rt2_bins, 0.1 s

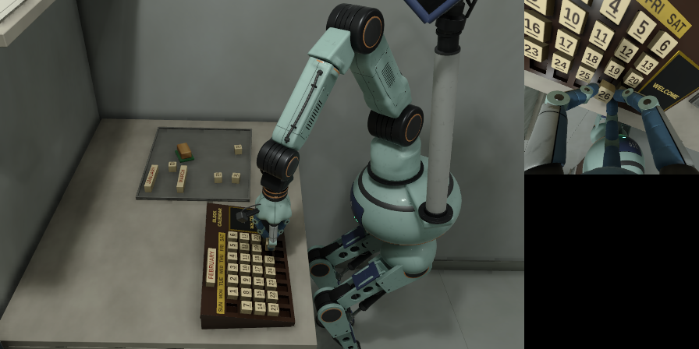R 336 276 75, 3 -7 -100, -3 -100 7, 18, tips 0 -30 148, 9 6 147, -9 6 147. Base. Camera 443 1186 960, -7 -80 -60, -100 7 2

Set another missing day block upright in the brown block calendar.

0 129 128 125 128 128 129 249 128 128 128 128 128 128 128 128 128 128 128 128
